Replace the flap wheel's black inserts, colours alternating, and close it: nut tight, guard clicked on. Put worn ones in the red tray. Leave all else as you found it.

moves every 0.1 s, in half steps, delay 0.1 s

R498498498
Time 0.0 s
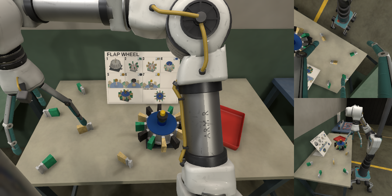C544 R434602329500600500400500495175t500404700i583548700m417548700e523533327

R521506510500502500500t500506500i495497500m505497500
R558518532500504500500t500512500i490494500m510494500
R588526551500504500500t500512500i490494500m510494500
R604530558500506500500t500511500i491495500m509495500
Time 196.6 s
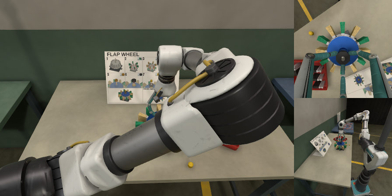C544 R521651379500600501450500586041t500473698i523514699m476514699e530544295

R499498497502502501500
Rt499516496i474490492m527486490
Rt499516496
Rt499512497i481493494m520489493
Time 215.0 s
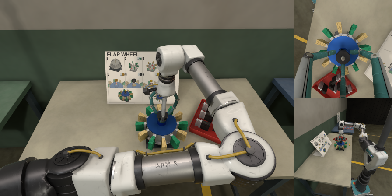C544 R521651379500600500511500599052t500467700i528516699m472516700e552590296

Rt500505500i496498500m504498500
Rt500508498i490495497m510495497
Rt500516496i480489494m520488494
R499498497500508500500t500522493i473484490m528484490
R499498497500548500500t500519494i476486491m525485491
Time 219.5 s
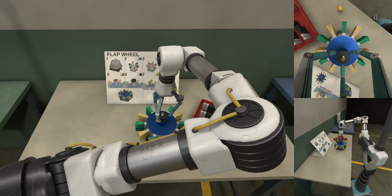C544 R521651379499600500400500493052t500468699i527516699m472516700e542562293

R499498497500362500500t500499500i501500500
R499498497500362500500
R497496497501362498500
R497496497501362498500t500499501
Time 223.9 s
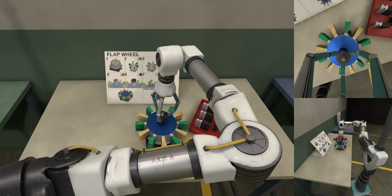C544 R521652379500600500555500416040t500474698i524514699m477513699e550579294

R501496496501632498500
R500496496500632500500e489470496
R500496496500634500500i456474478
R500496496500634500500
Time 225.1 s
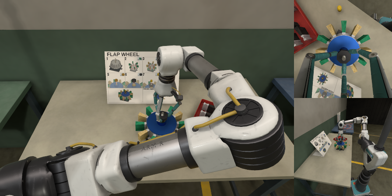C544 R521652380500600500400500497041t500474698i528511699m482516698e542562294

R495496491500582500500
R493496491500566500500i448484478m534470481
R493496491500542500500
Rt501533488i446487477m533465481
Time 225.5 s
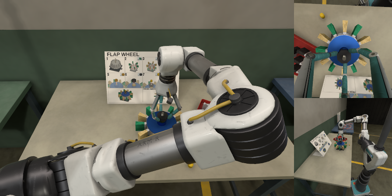C544 R522652379500600500412500548041t500474698i528508699m483519698e539556294

Rt501532489i449491479m534463480
Rt501531489i449493479m533462480
Rt501531489i449494479m532461480
R498494499500510500500t501530490i449496480m531460481
R498494499500524500500
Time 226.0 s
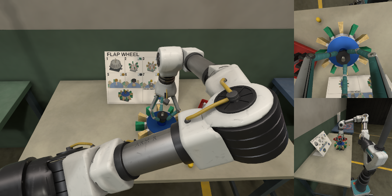C544 R521652379500600500416500554040t500475698i525507698m481520698e538555293

R497496501500530500500t501530490i448498480m530458481
R497496501t501530490i448500479m529456480
Rt501530490i448503480m527455480
Rt501529491i449505481m526453481
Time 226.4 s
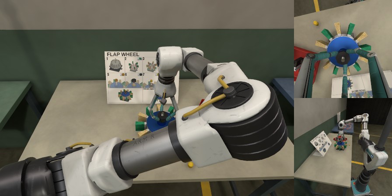C544 R521652378500600500423500564039t500475698i524504698m481520699e537553294

Rt501529491i450506482m525452481
Rt501528491m524452481
Rt501515496i476496493m518480493
Rt500501500i499500500m501500500
Rt500499500i501500500m499501500
Rt500499500i500502500m497500500
Rt500499500i499503500m497500500
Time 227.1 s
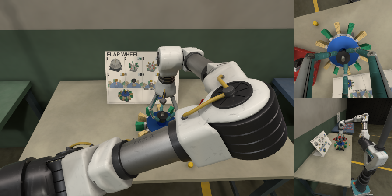C544 R521652379500600500424500565042t500473699i527503699m482522699e537553294

Rt500498500i500503500m497501500
Rt500494500i503509500m494500500
Rt500493500i504510500m493497500
Rt500496501i503511501m494496501
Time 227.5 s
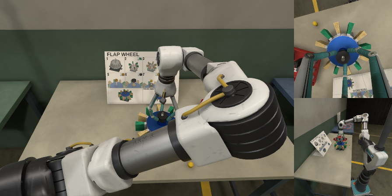C544 R521652379500600500425500566049t500469699i530507699m477522699e537553294

Ri499506501
R500480496i498502500m498498500
R500450496i498500500m499499500e500498489
R511432478e499498465
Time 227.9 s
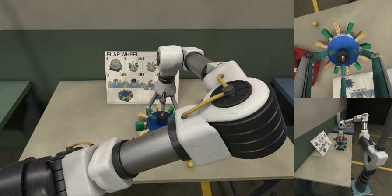C544 R521651379500600500425500566057t500465700i531518700m471518700e537553294

R533438451e511520435
R554460423e522548412
R567488406e533580401
R572514404e526582403
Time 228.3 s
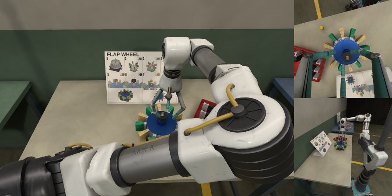C544 R525642374500600500425500566057t500465700i530517700m470518700e538556283

R569536407e518584410
R566550410e510576416
R563556411e499562420
R562560415e490544427
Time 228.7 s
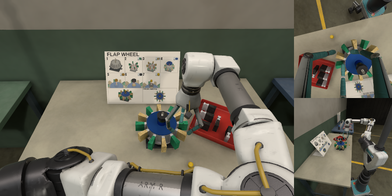C544 R539646355500600501425499566057t500465700i530517700m470518700e541570265

R558566420e485534436
R544576438e490534455
R526586461e502534479
R508594484e511534500
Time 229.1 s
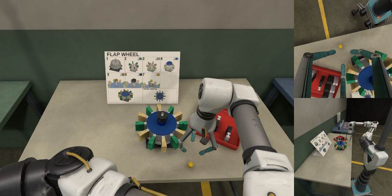C544 R550659341500600500425500566057t500465700i530517700m470518700e538578252

R501598496e517534511
R498580499
R498544499
hold
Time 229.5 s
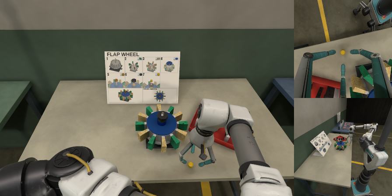C544 R552676339500600500425500566057t500465700i530517700m470518700e540583252

hold
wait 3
R497498501
R497498503
hold
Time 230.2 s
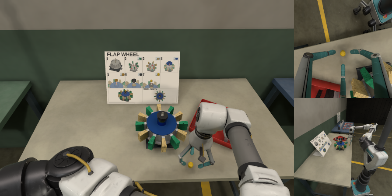C544 R552678339500600500425500566057t500465700i530517700m470518700e540583252

R499496502
hold
hold
hold
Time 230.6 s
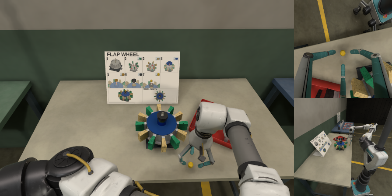C544 R552678339500600500425500566057t500465700i530517700m470518700e541583253

Rt500503500i497499500m502498500
Rt500509500i493496500m507495500
Rt500503499i496498499m504497499
Rt500514496i482489495m518490495
Rt500503500i497498500m503499500
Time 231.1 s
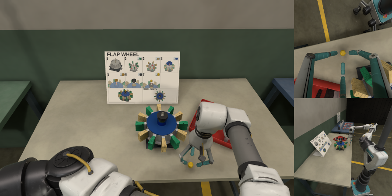C544 R552678339500600500425500566044t500471699i524514699m476514699e541583253

Ri498499501m502499501
Rt500501501i497499501m503498501
Rt500515495i480489493m520489493
R496500499t500503500i497498500m503498500
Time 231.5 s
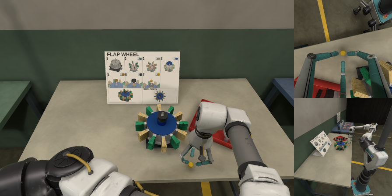C544 R552678339500600500425500566027t500478699i516510698m484509698e541583253

R496516499t500495502i508504502m492505502
R499532497m486508505
R499542497
R501542498
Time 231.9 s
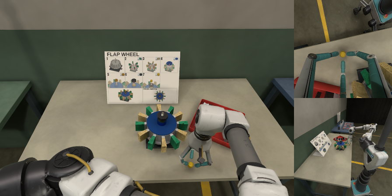C544 R552682339500600500425500566032t500477699i519511699m481511699e541584253

R498528499e510520508
hold
hold
hold
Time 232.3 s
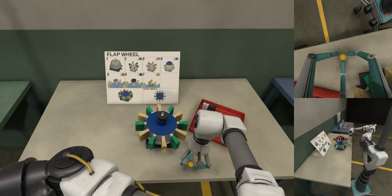C544 R552686339500600500425500566034t500476699i520511699m480512700e542586254

Rt500503500i499499501m503498500
Rt500505500i497498501m505497500
Rt500505500i496498500
Rt500505500i495497500m504497500
Rt500503499i495497498m505497498
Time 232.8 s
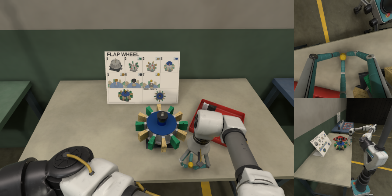C544 R552686339500600500425500566025t500481699i517510700m484509700e542587254

Rt500511496i485492494m515491494
Rt500502499i498499499m503499499
Rt500507498i491495497m509495497
Rt500514496i483490494m517490494
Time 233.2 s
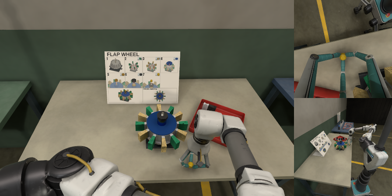C544 R552686339500600500425500566018t500484698i513508698m487507699e542587254

Rt500519493i476486489m524486489
R498494499t500518494i477486490m523487490
R498472499t500516494i479487491m520488491
R498446499t500514495i480488492m519488492
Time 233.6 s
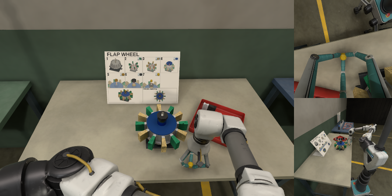C544 R552686339500600500425500566016t500486698i513508699m488507699e542587254

R496428500i481488492m518488492
R492420503t500514496e493482495
R484414518t500513496m518489493
R472410534
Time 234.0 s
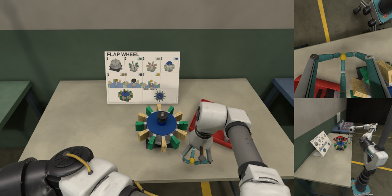C544 R551675339500600500425500566016t500486698i513508699m488507699e540582252

R458408552i482489493m517490493
R449412564e518476559
R444418570t500513496i483490493m516490493e522480569
R440424575t500512496e524482576
